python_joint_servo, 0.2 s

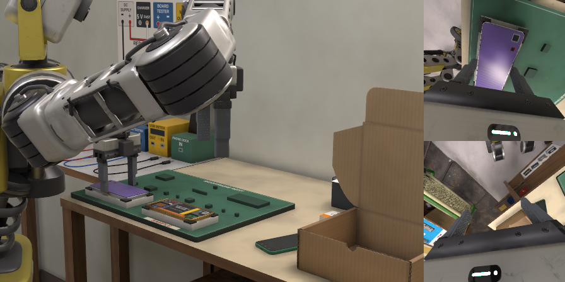R joints 124 55 -89 125 -58 101 -106, 300 -190 288, 0 0 -100, 0 100 0, 110. L joints 102 117 -114 127 78 -83 -46, 220 452 47, 0 0 -100, 85 53 0, 74. Torso joints 373. Base. Camera 50 -1222 521, 23 95 -21, 97 -23 0
right.servo_j([2.158, 0.960, -1.561, 2.189, -1.004, 1.765, -1.854])
right.gripper.move(0.110)
left.servo_j([1.787, 2.038, -1.989, 2.225, 1.359, -1.452, -0.797])
left.gripper.move(0.074)
torso.move(0.373)
base.move(0.000, 0.000, 0.000)

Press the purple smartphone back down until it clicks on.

left.servo_j([1.787, 2.040, -1.978, 2.228, 1.366, -1.462, -0.798])
left.gripper.move(0.084)
